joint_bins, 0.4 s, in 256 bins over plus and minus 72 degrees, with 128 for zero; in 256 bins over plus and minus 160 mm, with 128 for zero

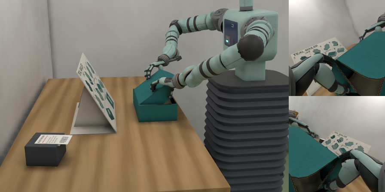R joints 63 60 -84 121 7 -38 118, 453 -56 134, 16 51 -84, 87 34 37, 63, tips 13 1 104, 18 76 105, 3 77 106. L joints 58 79 -85 119 -27 -15 138, 454 172 132, 16 -53 -84, -86 35 -38, 62, tips 13 -2 104, 18 -76 105, 4 -77 105. Torso joints 284. Base. Camera 707 1693 600, -11 -95 -30, -99 11 0

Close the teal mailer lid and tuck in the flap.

162 131 115 142 184 91 129 202 128 128 128 128 130 128 129 129 128 128 130 127 130 129 127 128 206 128 129 128 128 128 128 127 128 128 128 128 128 128
